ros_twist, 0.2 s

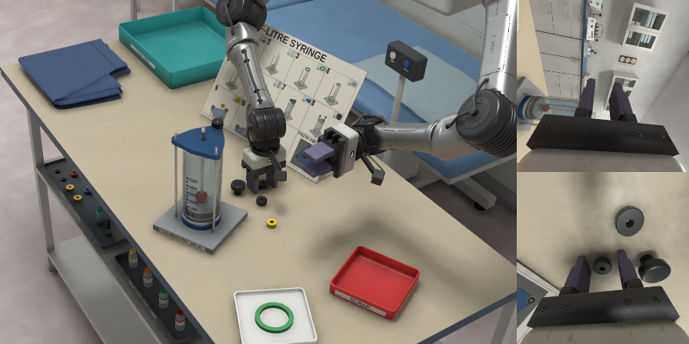R 364 -87 13, 0 0 -100, 99 -15 0, 44. L 458 154 258, 100 -1 0, 0 0 100, 26. Base. Camera 1433 1037 1191, -55 -59 -59, -76 65 6

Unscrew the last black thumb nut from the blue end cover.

right_twist: {linear: {x: 0.000, y: 0.001, z: 0.134}, angular: {x: 0.00, y: 0.00, z: 0.00}}
right_gripper: {position: 0.044}
left_twist: {linear: {x: 0.000, y: 0.000, z: 0.000}, angular: {x: 0.00, y: 0.00, z: 0.00}}
left_gripper: {position: 0.026}
cmd_vel: {linear: {x: 0.000, y: 0.000}, angular: {z: 0.00}}
